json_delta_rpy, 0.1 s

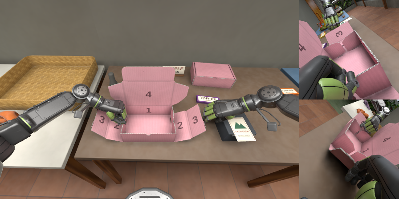R 428 -285 74, 16 18 -97, -3 98 17, 38, tips 15 21 124, 21 73 125, 4 73 125, -13 74 122, -28 76 109. L 434 126 49, -16 -28 -95, -4 96 -28, 0, tips 34 -65 102, 20 -42 64, 6 -40 64, -10 -37 59, -22 -37 54. Base. Head 0 49. Camera 100 -1 594, 66 0 -75, 0 -100 0

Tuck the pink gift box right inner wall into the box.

{"right": {"position": {"x": -0.1, "y": 8.6, "z": 4.9}, "rotation": {"roll": 1.5, "pitch": 0.0, "yaw": 0.5}}, "left": {"ring": {"ring_x": 0.0, "ring_y": -0.2, "ring_z": -0.9}}}
